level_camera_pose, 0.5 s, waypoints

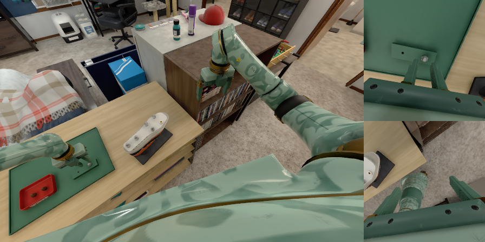R 129 398 408, 0 100 0, 95 0 31, 110. L -475 641 189, 0 100 -1, 81 0 58, 28. Base. Camera 712, 0 83 56, 100 0 0
R532599352500600500595500531110 L381660297500600499581500558028 B500500500

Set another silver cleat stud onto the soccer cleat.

L381670298500600500580500560028
